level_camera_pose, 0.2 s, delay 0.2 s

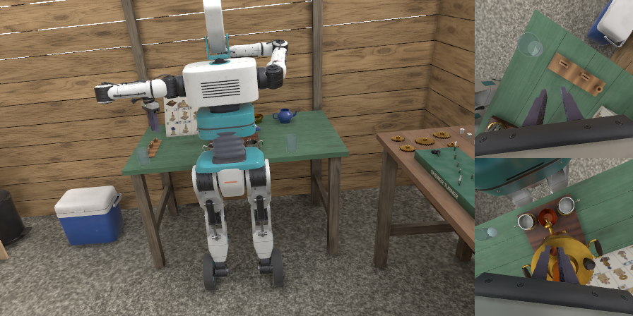R -108 590 1922, 0 100 0, -87 0 50, 19. L -545 723 1916, 1 100 1, -63 0 77, 35. Base. Camera 1619, -4 45 89, 100 10 0
R473648730500600500413500550019 L364681729501600501437500577035 B500500500

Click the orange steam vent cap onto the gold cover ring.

R473650730500600500413500550000
